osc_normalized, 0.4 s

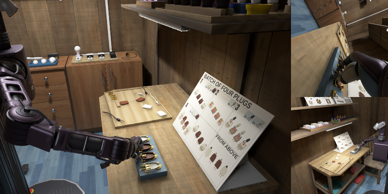R 475 -424 38, 50 5 -86, 22 96 18, 2, tips 12 30 104, 13 51 106, 6 37 60, -8 35 53, -18 34 48. Base. Camera 270 -1044 587, 33 85 -42, 93 -37 -2

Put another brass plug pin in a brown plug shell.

[-0.001, 0.000, 0.032, 0.000, 0.000, 0.000, 0.96, 0.000, 0.007, -0.001, -0.002, -0.009, -0.005, 0.000, 0.000, 0.013, 0.000, -0.001, 0.008, 0.006, -0.005, 0.011, 0.000, 0.000, 0.000]
